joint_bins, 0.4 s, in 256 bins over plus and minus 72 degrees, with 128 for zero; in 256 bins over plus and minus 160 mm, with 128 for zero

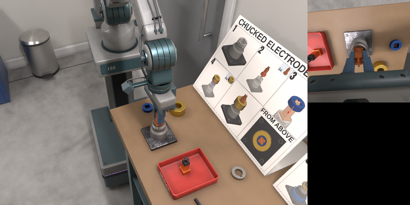R joints 2 31 2 93 -2 56 -94, 602 -1 95, 0 0 -100, -100 -10 0, 17. Torso joints 529. Base. Camera 1122 -184 712, -67 22 -71, 31 95 -1

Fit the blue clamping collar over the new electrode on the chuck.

128 127 128 128 128 129 128 87 128 128 128 128
